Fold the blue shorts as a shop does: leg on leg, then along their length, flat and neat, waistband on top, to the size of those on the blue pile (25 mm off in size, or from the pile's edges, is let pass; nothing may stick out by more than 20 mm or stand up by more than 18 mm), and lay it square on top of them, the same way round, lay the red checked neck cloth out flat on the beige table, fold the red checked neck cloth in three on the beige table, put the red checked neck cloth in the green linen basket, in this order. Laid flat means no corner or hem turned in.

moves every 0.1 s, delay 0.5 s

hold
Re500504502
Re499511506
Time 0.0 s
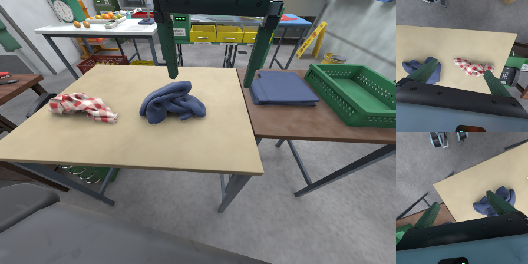C550 R504532300500600500403500523110e570503269 L402525319500600501402500522110e377486247

Re497515509
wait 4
B504503503
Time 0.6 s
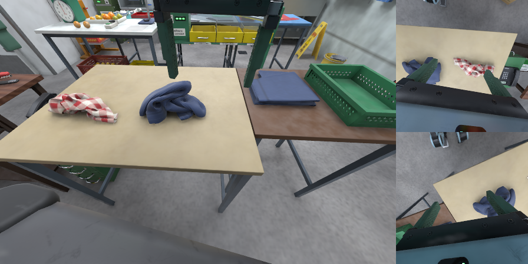C550 R504532300500600500403500523110e569507272 L402525319500600501402500522110e377486247

B514509508
B527516515
B538524522
B546529527
B551532530
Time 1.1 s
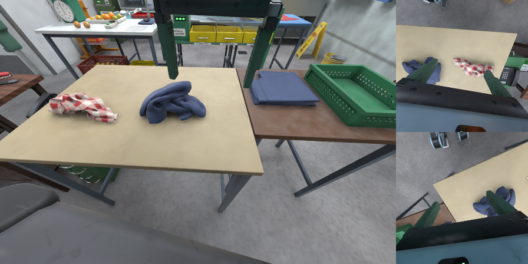C550 R504532300500600500403500523110e569507273 L402525319500600501402500522110e377486247

B551532530
B547531528
B541527524
B531520518
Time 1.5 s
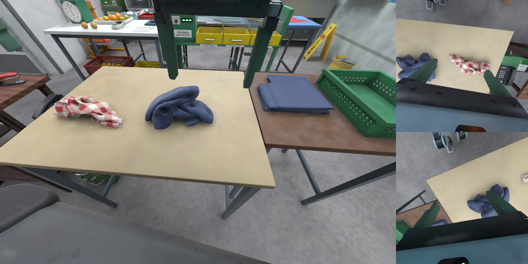C550 R504532300499600500403499523110e567507276 L402525319500600501402500522110e375486249

B520512512
hold
hold
hold
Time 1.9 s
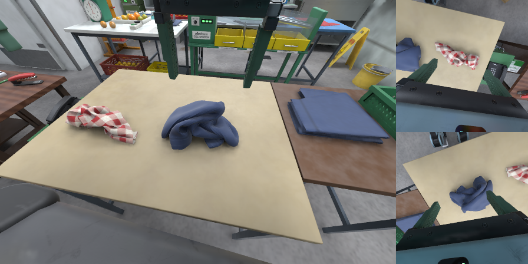C550 R504533300500600500403500523110e568507274 L402525319500600501402500522110e376486248

hold
hold
hold
hold
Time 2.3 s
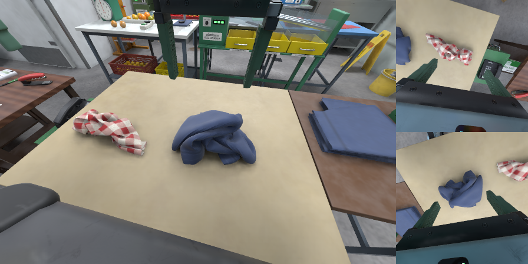C550 R504533300500600500403500523110e569507271 L402525319500600500402500522110e378486246

R502502499500499500460
R513513497500494500460e519500496
R526525495500489500460e535500492
R533529492500487500472e540503490
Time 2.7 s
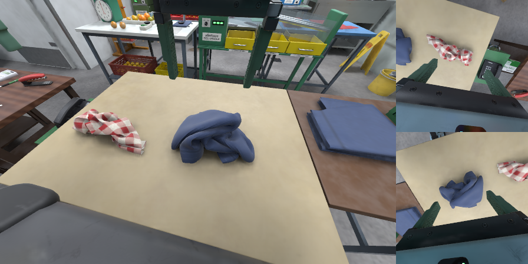C550 R504532300500600500403500523110e569507272 L402525319500600501402500522110e377486247

R533530492500487500500e538513493
R532530492500486500500e536520495
R532530493499486500500e534521494
R532531493499486500500
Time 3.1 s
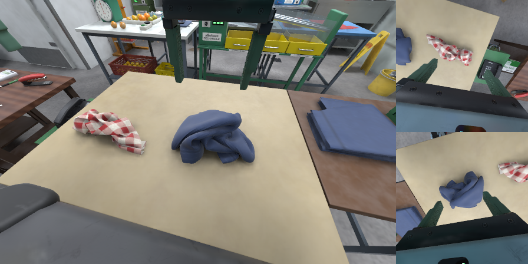C550 R508536299500600500402500518080e577507270 L402525319500600501402500522110e377486247

R532531493500487500500
R532530493500487500500
R532530493500486499500
R532530493500486499500
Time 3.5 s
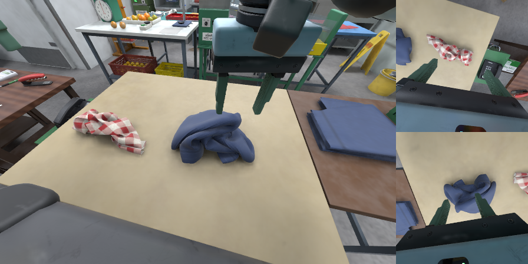C550 R522549296500600501400500497060e593515267 L402525319500600501402500522110e377486247

R530528493500487500500e526517482
R519518495500492500500e517509487
Re505503496
hold
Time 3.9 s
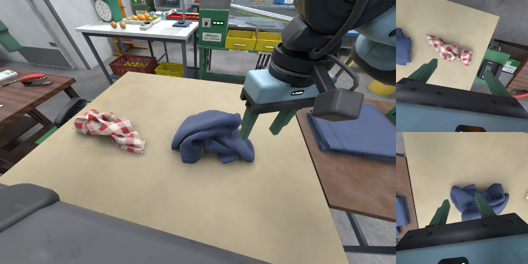C550 R535563293499600500403500477060e606525262 L402525319500600501402500522110e377486247

hold
hold
L499500499
L496502498
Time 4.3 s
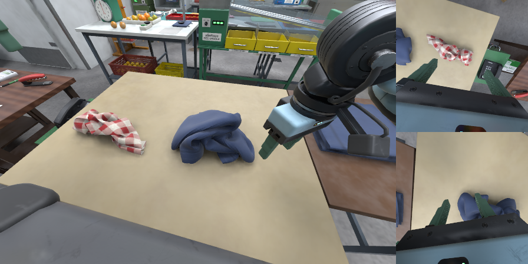C550 R545573290500600500407500463060e614530257 L402525319500600501402500522110e377486247

R500500500 L493505497500499499500
L490509496499499498500
L486512494499499497500
L484515493499500496500
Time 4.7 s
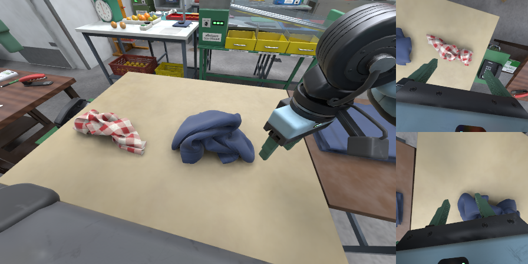C550 R545573290500600500407500463060e614530257 L402526319500600501402500522110e377486247

L483518492499500496500
L484523491498500495500
L485528490498501494500
L487532489498502494500
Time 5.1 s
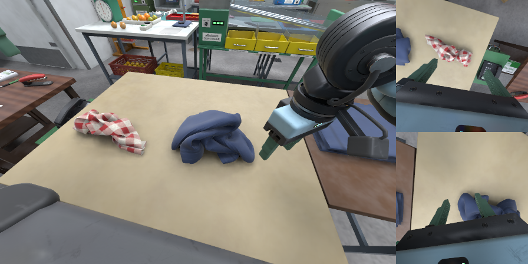C550 R545573290500600500407500463060e614530257 L398529317502600500402502521110e373490245

L492535490497503493500
L498538492497505492500
L504541494497505492500e484539501
L510540496497503492500e486542505
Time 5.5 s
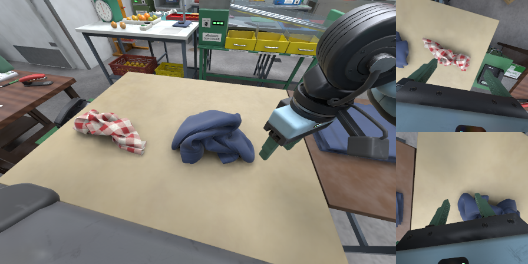C550 R545573290500600500407500463060e614530257 L391537314509600498403509521110e364500242

L517539499496500491500e489545511
L525536503496497490500e492546514
L533533506495495491500e497545521
L540529509494495492500e501543526
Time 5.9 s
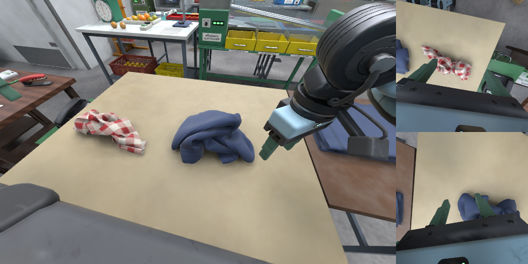C550 R545573290500600500407500463060e614530257 L388553310520598494406521526110e357515241

L546525509493495493500e506542531
L552521509493497494500e511538535
L556515509494499496500e517530539
L561509508495500498500e522524543
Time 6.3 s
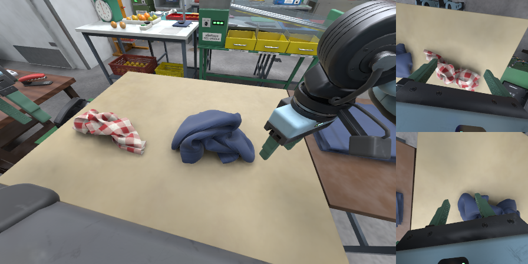C550 R545572290500600500407500463060e614530257 L397569310534594489409535523110e353534246

L563505504496501500500e526518543
L563501501497502502500e529511543
L560498498498503504500e532504542
L558496495500503506500e535498541
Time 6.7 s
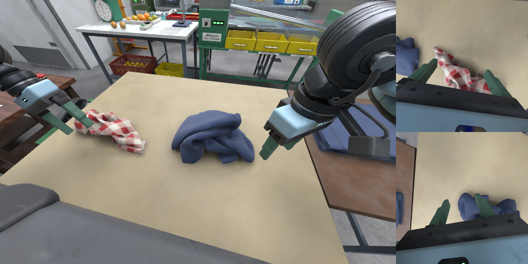C550 R545572290500600500407500463060e614530257 L417579314543588482412546513110e358550261

L555494492502503507500e536492538
L551493490503503508500e537486535
L546492489504503509500e537482531
L541493488505502509500e535479526
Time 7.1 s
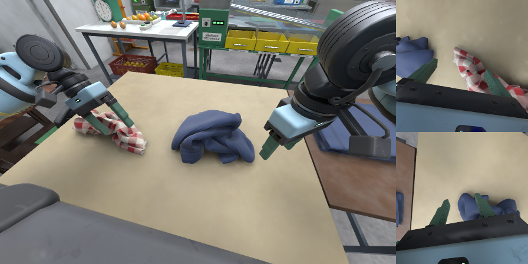C550 R545572290500600500407500463060e614530257 L444581315541588475412545512110e370556280

L536494487506501509500e535478522
L530495488507501509500e534477518
L526495488507501509500e530475514
L521497490507500508500e527476510
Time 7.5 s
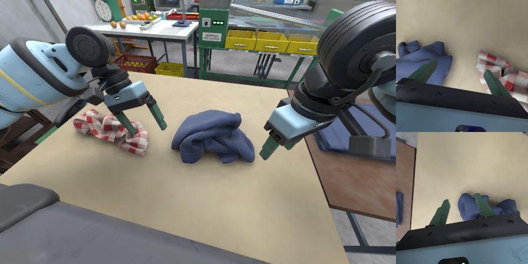C550 R545572290500600500407500463060e614530257 L466578311530592476408534518110e386550295

L518498491507500507500e525480508
L515499492507500506500e524482506
L511499494506500506500e519484505
L508498496506500504500e516485502
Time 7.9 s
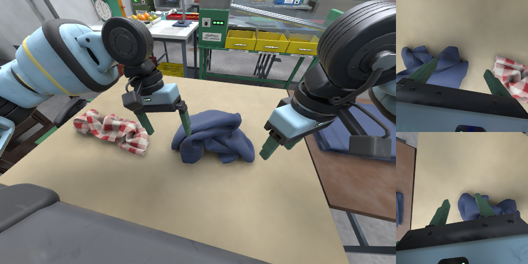C550 R545572290500600500407500463060e614530257 L481576306515597484404519522110e401540303

Re500498499 L506500496504500503500e511488501
L504499497503500502500e507490500
L502500499
hold
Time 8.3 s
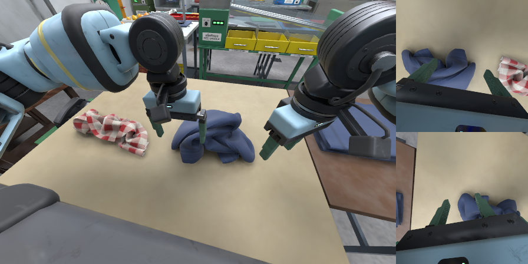C550 R545572290500600500407500463060e614530257 L488575302505600494403506523110e411532306

hold
hold
L501510500500500501474
L501520499
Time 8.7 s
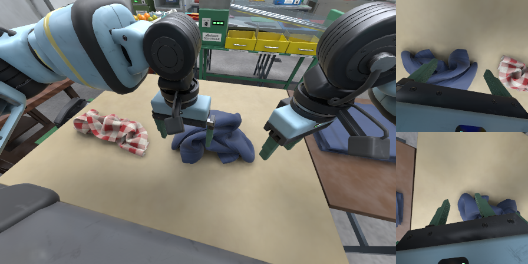C550 R545572290500600500407500463060e614530257 L491575301500600500403500523110e415528306

L501526499
L502525499
L502524499
L502524499
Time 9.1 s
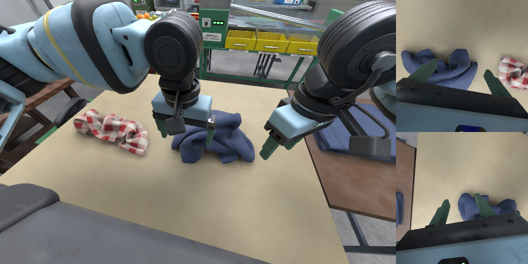C550 R545572290500600500407500463060e614530257 L491576301500600500403500523103e415529306

L502525499
L501523499501499500500
L501514499e500505501
Le501498500
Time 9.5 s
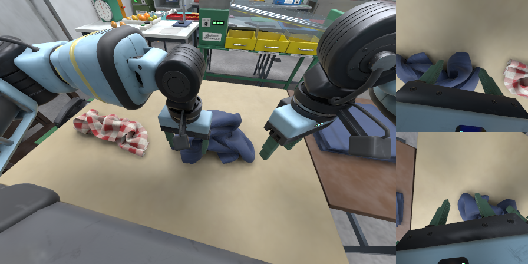C550 R545572290500600500407500463060e614530257 L492587301499600500403499523084e416534308

L500500500
hold
hold
hold
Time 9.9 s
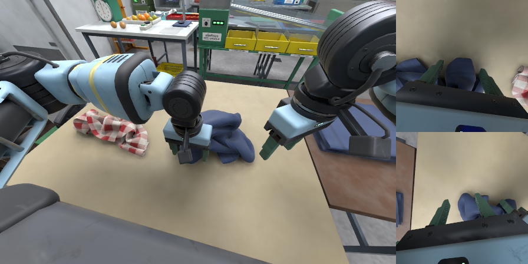C550 R545572290500600500407500463060e614529257 L492596300499600500402499522084e417539308

L500501500
L500503500
L500505500
L500506500
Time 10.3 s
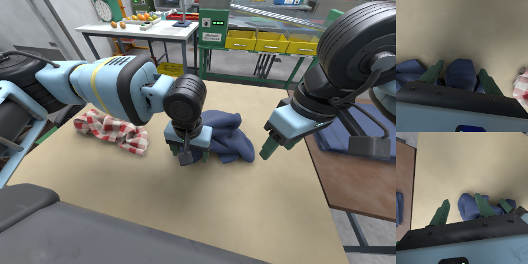C550 R545572290500600500407500463060e614530257 L492596300499600500402499522084e417539308

L500506500499501499500
L500506500
L500506501500500500500
L500506500
L500500500500500500500
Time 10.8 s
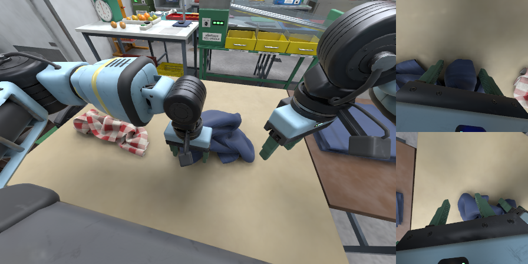C550 R545572290500600500407500463060e614530257 L492598300499600501402499522084e417540308

hold
hold
hold
hold
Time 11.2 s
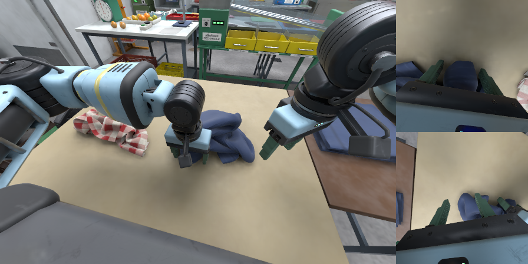C550 R545572290500600500407500463060e614530257 L493600300500600500403500523084e416541308

hold
L500500500500500500460
L500500500500500500460
L500500500500500500460
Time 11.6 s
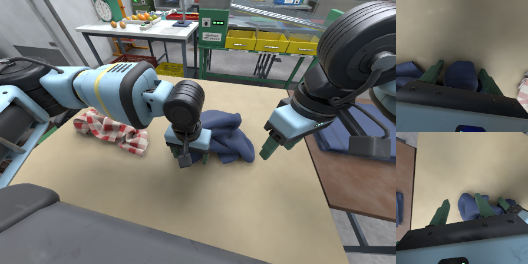C550 R545572290500600500407500463060e614530257 L493599300500600500403501523084e416541308

L500500500500500501490
L500500500500500501490
L500500500500500500490
L500500500500500500490
L500500500500500500490
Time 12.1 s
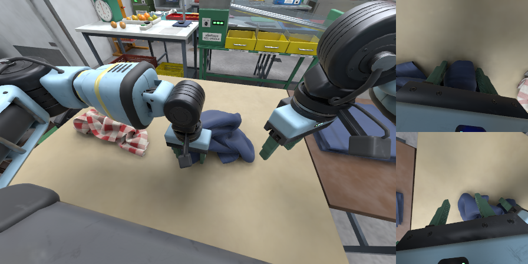C550 R545572290500600500407500463060e614530257 L493599300500600500403501523053e416541308

L500500500500500500490
L500500500500500500490
L500500500500500500491
L500501500500500500494
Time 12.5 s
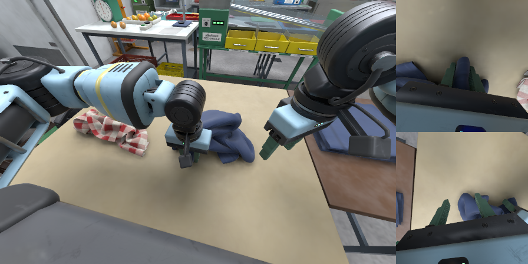C550 R545572290500600500407500463060e614530257 L493599300500600500403500523027e416541308

L500501500500500500495
hold
hold
hold
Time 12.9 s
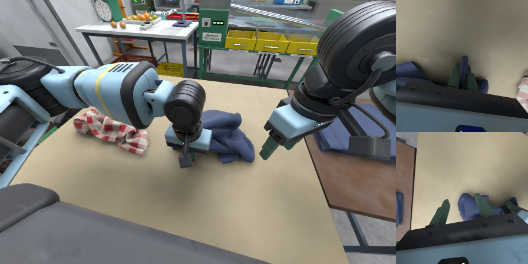C550 R545572290500600500407500463060e614530257 L493599300500600500403500523010e417541308

R491505504500505500508 L496493500500502500500
R483511509500511500500 L492485499500505500500
R479514511500513500500 L489482500500507500500
R479514510500512500500 L488483500500508500500
R479514509500511500500 L485484502500509500500
R479513509500510500500 L483486502500510500500
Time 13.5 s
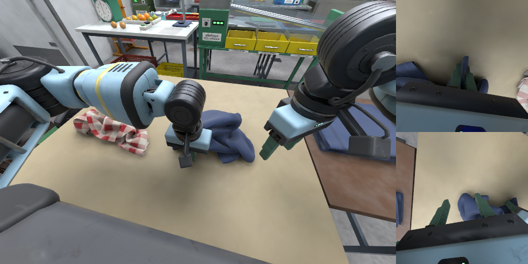C550 R545572290500600500407500464060e613530258 L492599300500600500403500523007e416540308

R479514509500510500500 L479488503500510500500
R479514509500509500500 L477488504500511500500
R479514508500509501500 L474489505500511500500
R481514507500509501500e484504509 L474491506500510500500e475496489
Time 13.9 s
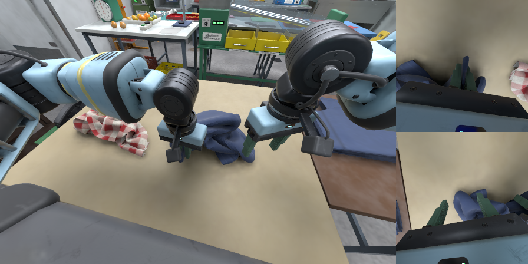C550 R536578294500600500402500481068e605532265 L488592300500600500406500534007e410537306

R488509505501506500500e490500506 L483495504500506501500e482496491
L494498501
hold
hold
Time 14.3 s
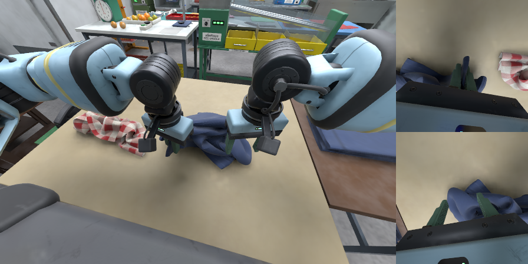C550 R527584298500600499400500495068e597534270 L479587302500600500412500548007e400536303

hold
hold
L500500500
hold
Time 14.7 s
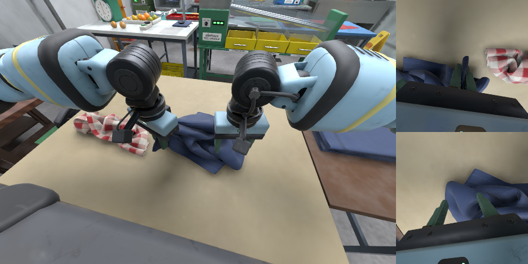C550 R523587300500600500400500502068e594535272 L473585303500600500416500554007e396535301

hold
R510495495500501500500 L502492503502502499500
R526488488500503500500 L505478508504505499500
R536483483500504500500 L508468511506506499500
R537482481499504500500 L508466511506506499500
R535483482499504500500 L507466511506506499500
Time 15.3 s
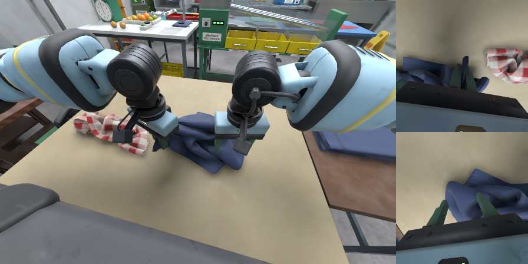C550 R523587300500600500400500502068e594535272 L473585303499600500416500554007e397535301

R532485484500504500500e528492475 L507466511507506499500e504491501
R529487485500504500500 L508465511507506499500e506480498
R526489487500504501500 L508465510507506499500
R523491489502503502500 L507463511509506499500
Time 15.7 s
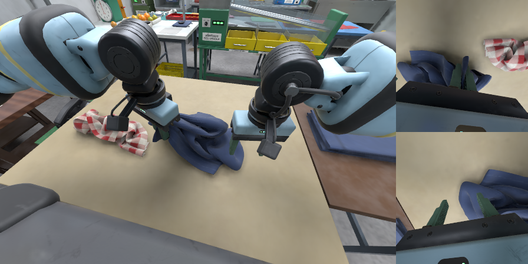C550 R536581294500600500400500507068e606532264 L475574307501600507420497560007e398530301

R520494490503502504500 L507464511511506500500
R518493491505502506500 L507463512513505500500
R519493491505501507500 L507462511514505500500
R518493491505501507500 L506461511514505500500e507479494
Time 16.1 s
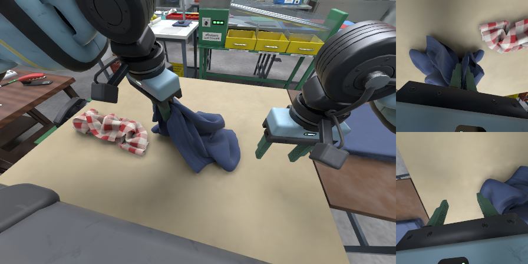C550 R549575287499600501401499513068e617530253 L478559312504599517426492567007e402522300

R517494491505501506500 L507461511513505500500e506479493
R516494492506502506500 L507461511513505500500e507480493
R516495493506502507500 L507460510513505500500
R515495493505501507500 L506459510514505500500
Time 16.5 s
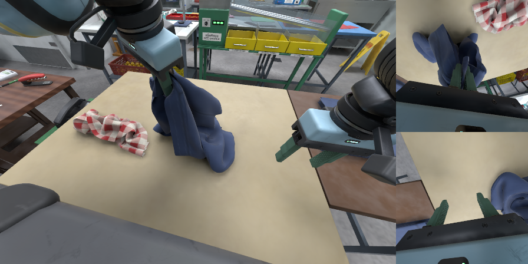C550 R557572283491599507402490515068e627532241 L481543316506594534432479570007e405515299

R513496493505501506500 L506464509512504500500
R509496496504501505500 L504478505508502500500
L501492502503501500500
hold
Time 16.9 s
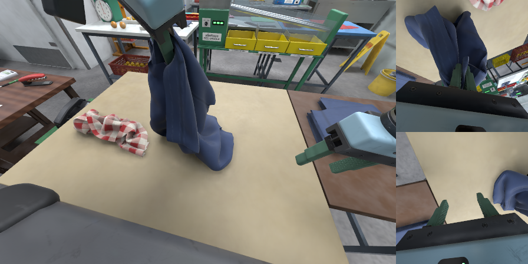C550 R564570280482597516404479516068e634535227 L484527321509586550437466570007e408506296

hold
hold
L500499499
R500496499 L500495499
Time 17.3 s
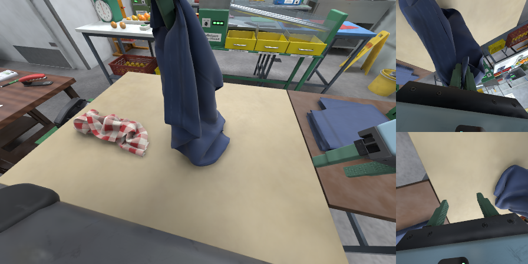C550 R568568278475595522405472516068e637537217 L486517324511579560440457567007e409503295

R500491499e499500502 L500490499e504499504
R500486500e499498504 L500485499e506497506
R500482501e498494504 L500481499e505493505
R500478500501500500500e498490504 L500477499501500500500e506489503
